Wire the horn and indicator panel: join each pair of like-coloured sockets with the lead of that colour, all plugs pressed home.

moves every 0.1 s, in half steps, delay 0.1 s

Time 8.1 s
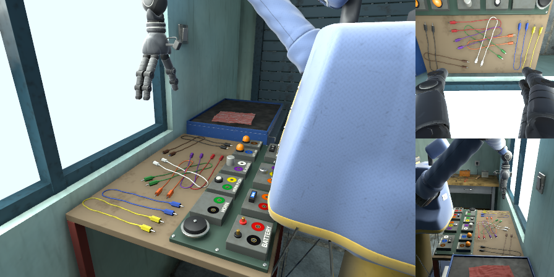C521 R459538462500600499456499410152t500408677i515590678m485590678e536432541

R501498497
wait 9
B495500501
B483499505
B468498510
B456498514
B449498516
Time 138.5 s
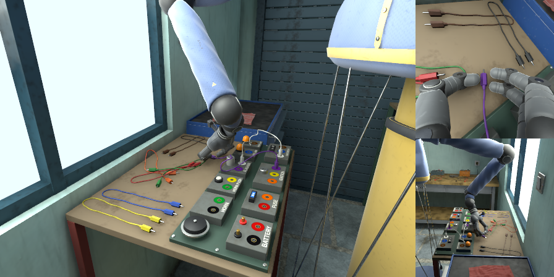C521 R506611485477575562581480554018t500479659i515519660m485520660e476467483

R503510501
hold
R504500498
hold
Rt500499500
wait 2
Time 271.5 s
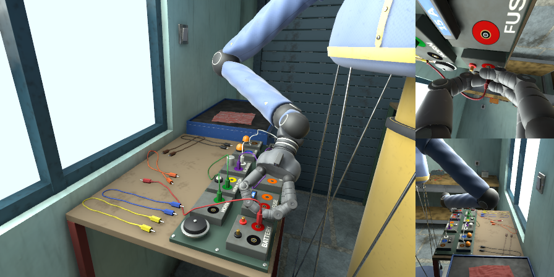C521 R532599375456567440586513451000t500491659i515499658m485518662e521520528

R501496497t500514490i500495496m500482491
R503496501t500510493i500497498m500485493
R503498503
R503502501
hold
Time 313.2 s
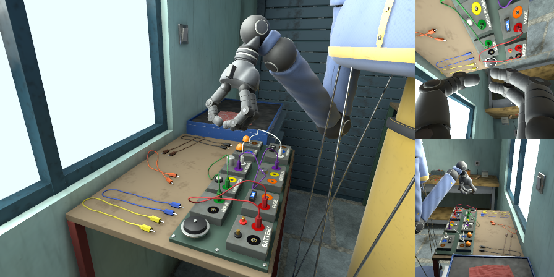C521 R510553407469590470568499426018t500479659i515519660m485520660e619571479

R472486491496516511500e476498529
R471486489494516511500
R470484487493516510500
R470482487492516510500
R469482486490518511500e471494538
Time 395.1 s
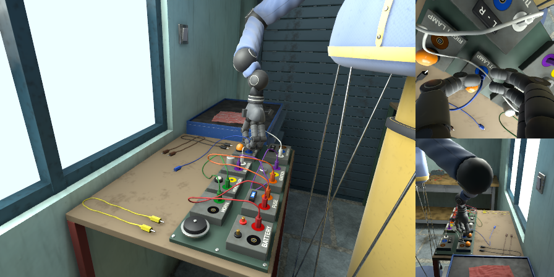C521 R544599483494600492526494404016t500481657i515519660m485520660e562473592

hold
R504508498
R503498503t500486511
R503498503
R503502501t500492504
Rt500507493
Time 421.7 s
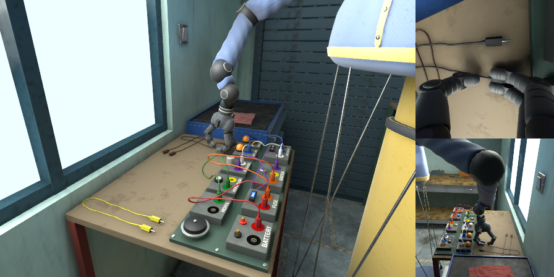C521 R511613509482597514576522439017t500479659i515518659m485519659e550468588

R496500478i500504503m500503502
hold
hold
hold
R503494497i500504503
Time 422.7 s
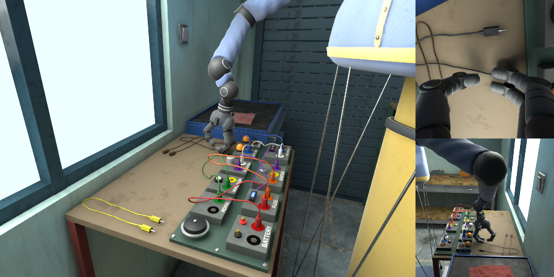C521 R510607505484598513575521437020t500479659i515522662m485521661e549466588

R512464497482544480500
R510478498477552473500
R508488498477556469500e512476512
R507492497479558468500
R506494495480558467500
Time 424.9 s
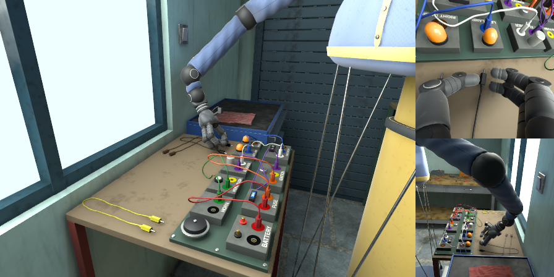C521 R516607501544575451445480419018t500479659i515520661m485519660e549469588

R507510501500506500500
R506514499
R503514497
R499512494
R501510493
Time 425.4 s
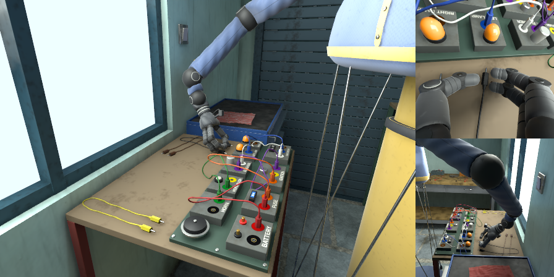C521 R517611502543575450442480421018t500479659i515520661m485519660e550471587

hold
hold
Rm500501501
hold
Rt500504500i500495500m500497501
Rt500505500m500496501
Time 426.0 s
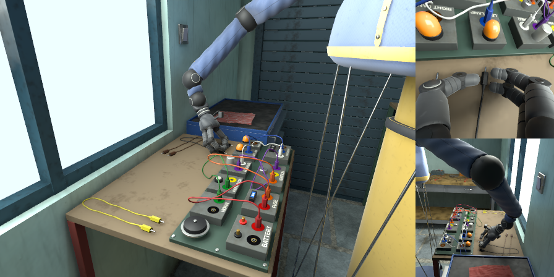C521 R517612501542575450442480421018t500479659i515520661m485519659e550472587

Ri500494500
Rt500504500i500494500m500496501
R504502500t500503500i500494500m500495501
Rt500504500i500494500
Rt500504500i500495500m500495500
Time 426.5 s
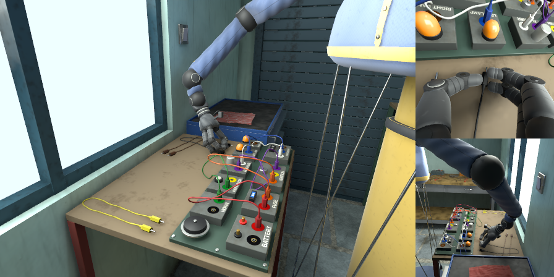C521 R516612501542575450443479421006t500486659i515511661m485517660e550471587

Rt500504500m500494500
Rt500504500
Rt500506495i500494496m500493497
Rt500514489i500488492m500486493
Rt500520484i500484489m500480489
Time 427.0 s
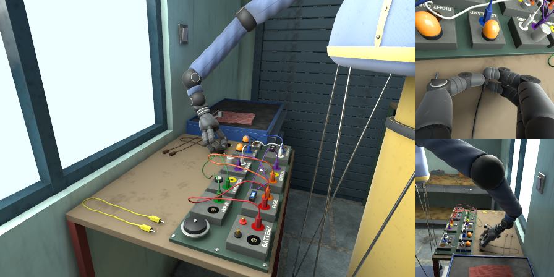C521 R516612501542575450443479421000t500489659i515504659m485517661e550471587

Rt500519485i500488492
Rt500519486i500489493m500477488
hold
hold
R504486498
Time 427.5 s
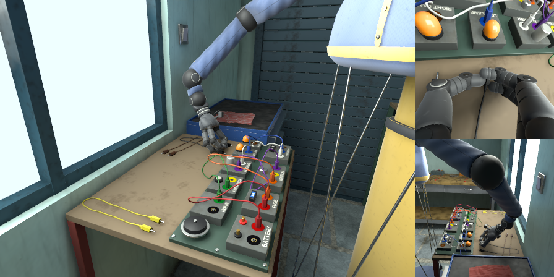C521 R516612501542575450443479421000t500490658i515500657m485518661e550471587

R499466494
R484436479500500500500t500518487
R467416462497500503500t500515490i500493496m500480490
R452418445494500511500t500512492i500495497m500483491
R440430428493498519500e486482498
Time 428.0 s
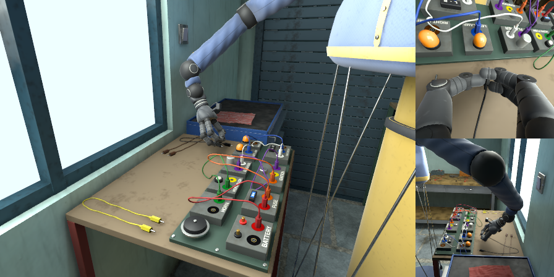C521 R511598495540576449443477421000t500490658i515500657m485518661e551466589

R433440421490496527500t500512493m500484492e482488495
R428452416488496532500t500510494i500497498m500485493e487494495
R430462416490496535500t500511493i500496497m500484492
R427468415489496538500t500513491i500494496m500483491
R428474412491494542500t500516490i500492495m500481490
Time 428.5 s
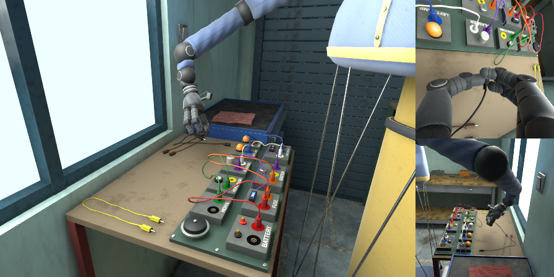C521 R491584473520580444456456422000t500489659i515500657m485517661e545465587

R428478410492494544500t500518487i500491493m500479488
R429482409494494545500t500519486i500490492m500478487
R433486412495494546500t500520485i500489492m500477486
R434488409498492547500i500488492m500476486e472526473
R435490407501490550500e467530467
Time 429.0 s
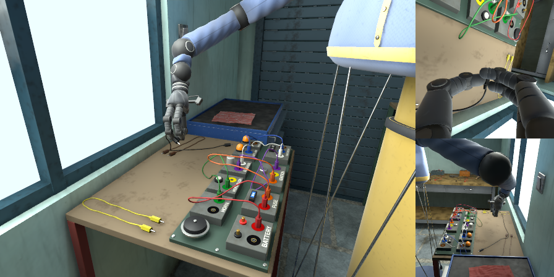C521 R472580451495579439480440423000t500490659i515500657m485518661e540470582

R436492404506490552500e464538461
R442496408509490553500e465542457
R451498408514488555500
R463498411522488556500
R489500415530486555500
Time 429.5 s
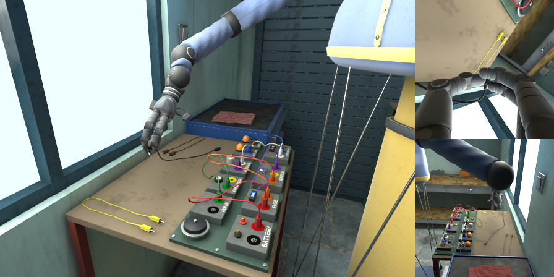C521 R453578423462573444522448417000t500490659i515499657m485517662e526483567

R517500417535486552500e468548444
R557502423535488543500e475550446
R591504429534490535500e484554446
R607508440530492528500e490556450
R608508452525494521500e490550450
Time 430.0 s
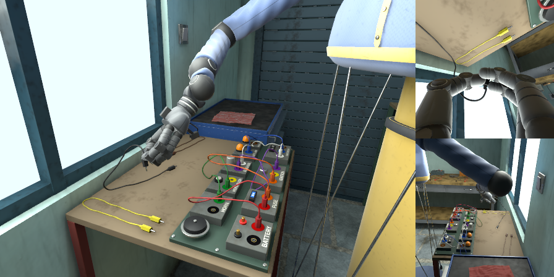C521 R464578403440569460546489412000t500490659i515499657m485518662e519496551

R594512465519496513500e488536455
R572512475514498507500m500475485e482522457
R561512479511500506500t500519486i500490492m500476485e470510454
R559510479510498507500t500516489i500492494m500478487
R552512485507498506500t500517489
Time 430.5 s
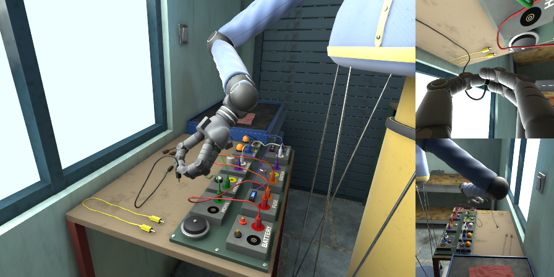C521 R486581395435569468550507413000t500490659i515499657m485517662e511502536

R541512490t500519486i500490492m500476485
R537512489503502503500t500520486i500489492m500475485e453488431
R537512489505502502500t500519487i500490492m500476485e443482414
R536512488505500502500e442482399
R537514489505500502500t500520486i500489492m500475485e454496391
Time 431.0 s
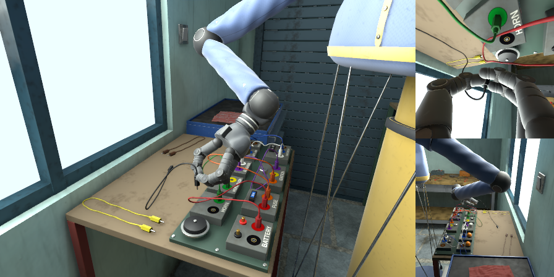C521 R496585393434568470551511414000t500490659i515499658m485517662e500499520

R540528490e489532406
R545548488e531576444
R533542491501502502500e545576483
R516522497e535546510
R505508497i500490492m500478488e526524523
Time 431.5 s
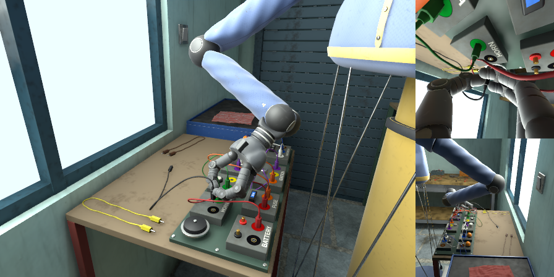C521 R506594391433569471551513415000t500490659i515499658m485518662e500509502

Rt500517487i500492494m500480490e523518525
Rt500514490i500495496m500483492
R504498498t500511492i500497497m500486493
Rt500510493i500497498
hold
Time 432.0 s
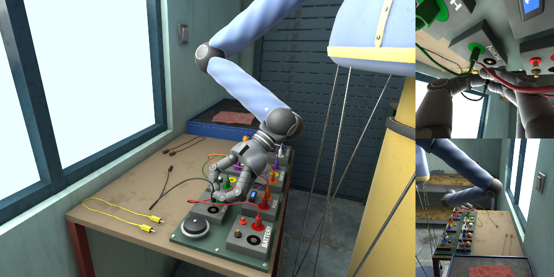C521 R506595390433568471550513415000t500490659i515500658m485518662e504514505

hold
hold
hold
R505496497
hold
hold
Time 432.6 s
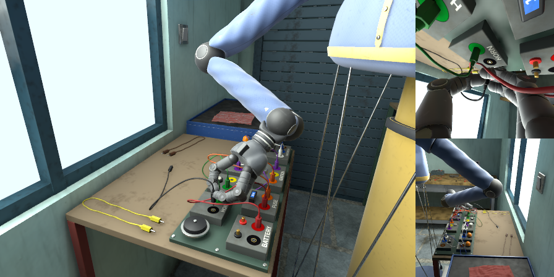C521 R506595390433568471550513415000t500490659i515500658m485517662e504514505

R505496497
R512498488498500501500e537534527
R517500479495498504500e582570553
R513500485494498507500t500513491i500495496m500484492e604580562
R504500500497500508500t500515489i500493495m500483491e611574568
R496504515501502511500t500517488i500491494m500481490e613566567
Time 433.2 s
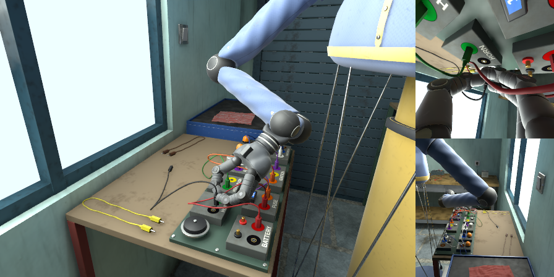C521 R508596388432567469551512415000t500490659i515500658m485518662e518526512

R494506516t500519486i500490493m500479489e585542551
R499508507t500520485i500489492m500477488e548520533
R500506500t500519486i500490493m500479488e530510521
R501504497499500503500t500520484i500489492m500477487e524508518
R504504498t500521483i500488491m500476486e523508516
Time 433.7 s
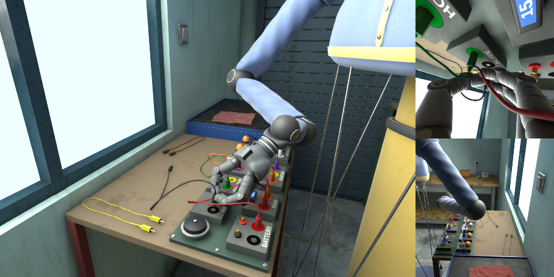C521 R507598390429564470549515414000t500490659i515499658m485518662e539538522

R504502498e523508516
R504502498e523508516
Re523506516
R503502497e525508515
R503502497e522506514
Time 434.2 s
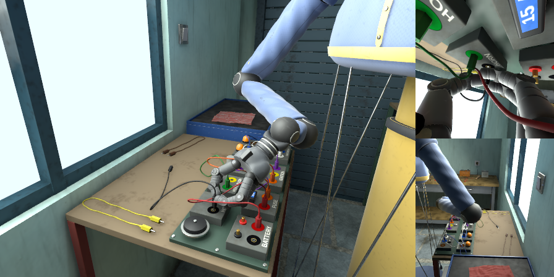C521 R507599391429564470549515414000t500490659i515499658m485518662e546541525

R504506498e515504513
R502498499e494494505
Re488492503
hold
hold
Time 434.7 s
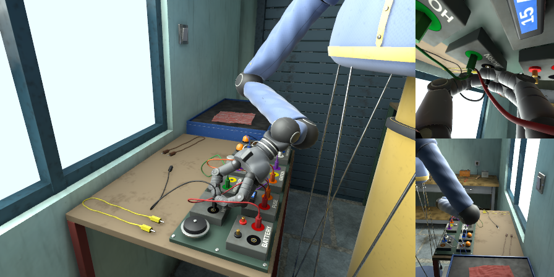C521 R507599391429564470549515414000t500490659i515499657m485518662e547542525

hold
hold
hold
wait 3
R503500497498498501500
hold
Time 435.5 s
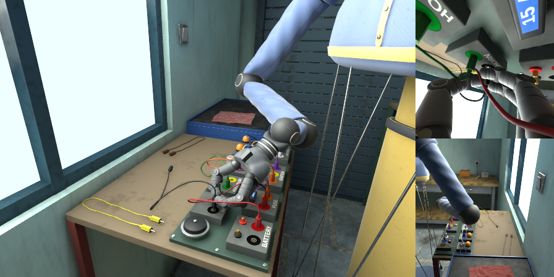C521 R507599390429563469550515415000t500490659i515499657m485518662e547541526

hold
hold
R501502497
hold
hold
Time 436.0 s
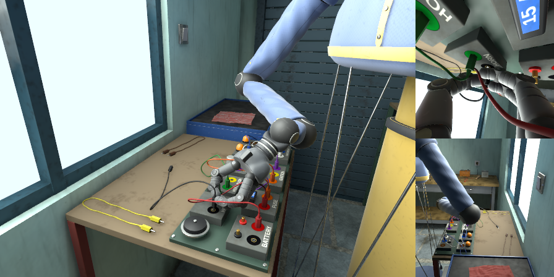C521 R507599390429563469550514415000t500490659i515499657m485518662e546541526

R504504498
R502506499
R502498499
hold
R501498497
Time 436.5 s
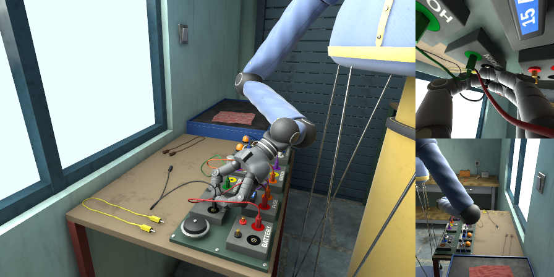C521 R507599390429563469550514415000t500491659i515499657m485518662e547541526

hold
hold
hold
hold
hold
R502496499503500501500
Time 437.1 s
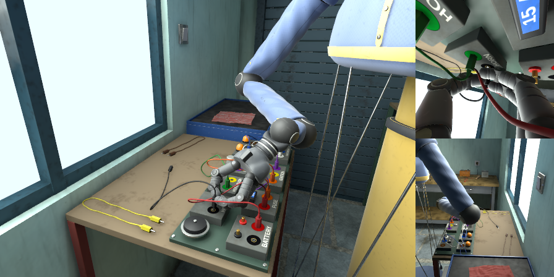C521 R507599390429563469550514415000t500491659i515499657m485518662e547541526

R499496498
R497498499500502500500t500520485i500490492m500477487
Rt500517488i500492494m500479489
R502500499t500514490i500495496m500482491
Rt500511493i500497498m500485493
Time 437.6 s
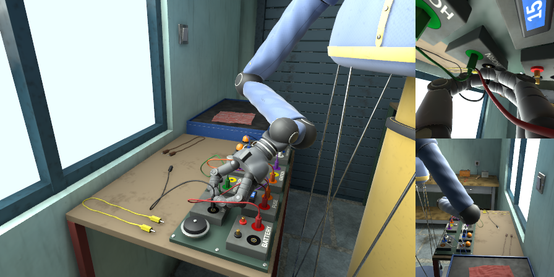C521 R506599390429563470550515414000t500490659i515499657m485518662e547541525

Rt500510493
R502500499
R502502499
Rt500513491i500495496m500484492
Rt500515490i500493495m500482491
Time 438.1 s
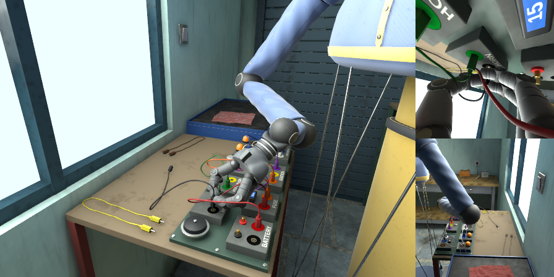C521 R506599391429563470549515414000t500490659i515499658m485517662e547541526

R503504497t500517488i500492494m500481490
Rt500519486i500490493m500479488
R502496499t500521484i500489492m500477487
Ri500488491m500476486
hold
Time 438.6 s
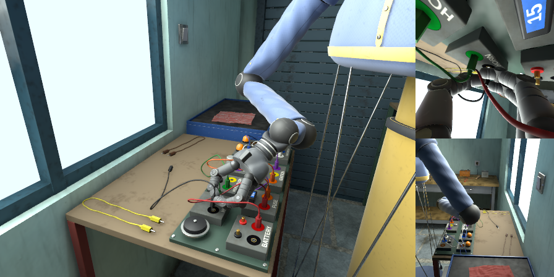C521 R506599391429563470549515414000t500490659i515499658m485518662e547541526

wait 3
R503496497t500520485i500490492m500478487
R503490497t500516488i500492495m500480490
R503480497t500513491i500495497m500483492
R504474498t500510493i500497498m500486493
R504482498
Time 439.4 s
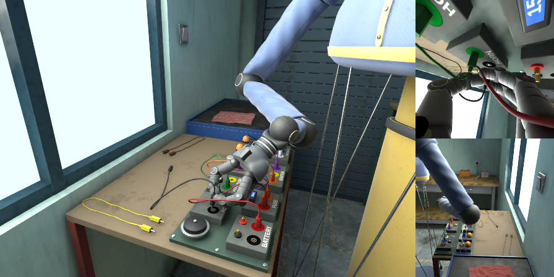C521 R506596390429563470550515414000t500490659i515499658m485518662e547542525

hold
R501496497
hold
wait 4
R501500497
hold
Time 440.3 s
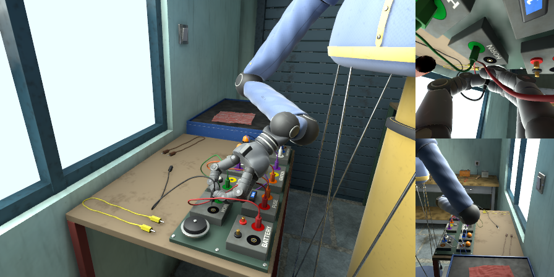C521 R506595390429563470549515414000t500490659i515499658m485517662e547542525

hold
hold
R501496497505490491500
R502496499512482483500e438430553
R503498501513482485500t500513491i500495496m500484492
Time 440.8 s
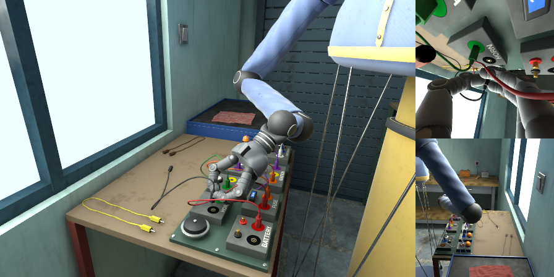C521 R506595390434569468556516418000t500490659i515499658m485517662e541535529

R503498501510486489500t500515489i500493495m500482491
R505496497508488488500t500517488i500492494m500480490
R508494498508488488500t500519486i500490493m500479488
R507496501508488490500t500521484i500488492m500477487e556508545
R503498503507490492500t500521483i500488491m500476486
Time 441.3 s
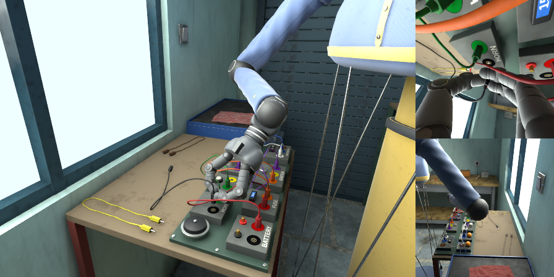C521 R506595390444577468565516426000t500490659i515499658m485518662e540530537

R503500503504492494500
hold
Rt500518486i500491493m500478488
Rt500515489i500493495m500481490
Rt500512492i500496497m500484492
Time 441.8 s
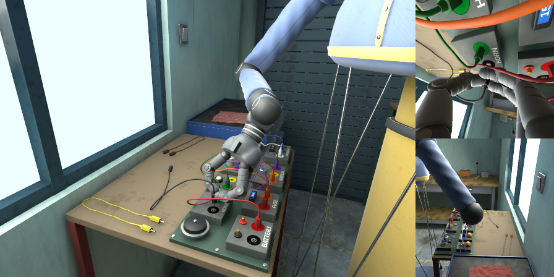C521 R506596391448579468569516429000t500490659i515499658m485518662e549533541

Rt500511493i500497498m500485493
hold
hold
hold
R502502499503502497500
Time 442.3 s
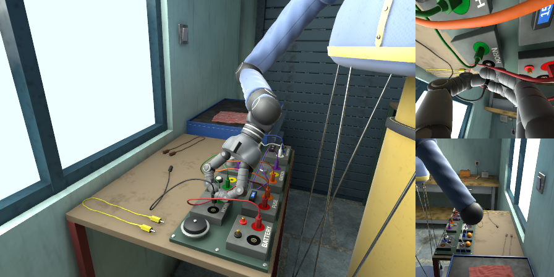C521 R506596391448579468569516429000t500490660i515499658m485517662e549533541

R501506502506502495500
R503510501
R502510499502500499500
R502508499
R504504498
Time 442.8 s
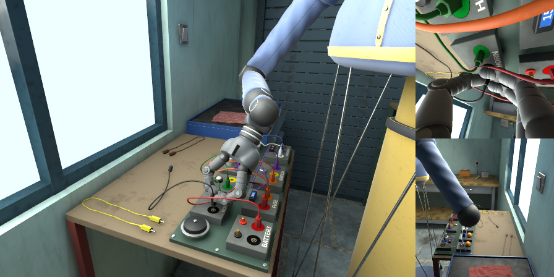C521 R506598391450582470568516429000t500490660i515499658m485517662e552536539

R504502498
R504502498
R504502498
R504504498
R502498499t500513491i500495496m500484492
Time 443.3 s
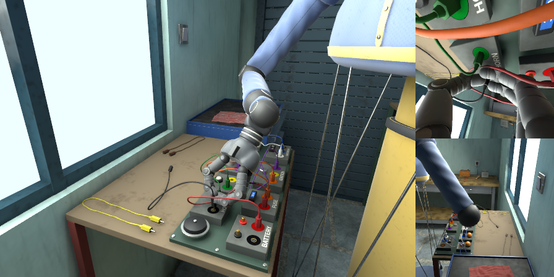C521 R506599391450581470568516429000t500490660i515499658m485517662e552536540

Rt500514490i500494496m500483492
hold
Rm500483491
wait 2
Rt500513491i500495496m500484492
R503500497t500511492i500497497m500486493
hold
R503500497
